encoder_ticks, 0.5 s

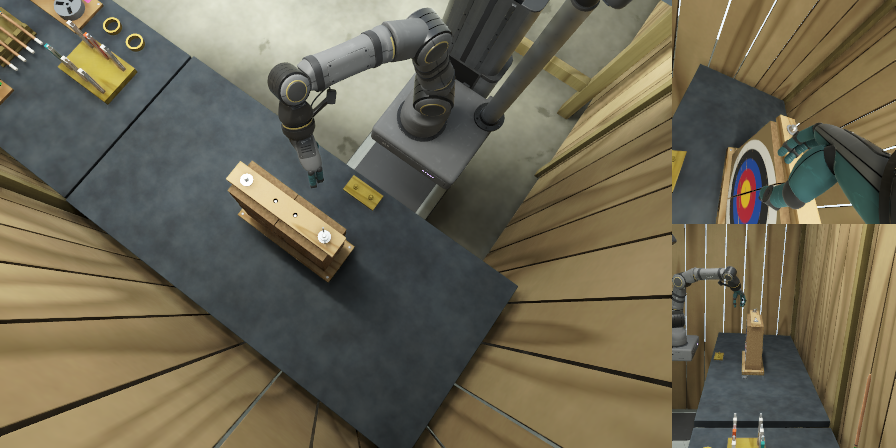R joints 59 10 37 74 27 88 -72, 443 -93 371, -3 -2 -100, 64 76 -4, 42, tips 13 12 104, 18 67 106, 3 66 106. Torso joints 495. Base. Camera 662 126 1296, -16 -11 -98, -60 80 0
2720,2166,2464,2891,2359,3045,1231,42,13,12,104,18,67,106,3,66,106,495,0,0,2048

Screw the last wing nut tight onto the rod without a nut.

2771,2176,2486,2901,2392,3102,1102,43,12,11,104,18,67,106,3,67,105,495,0,0,2048
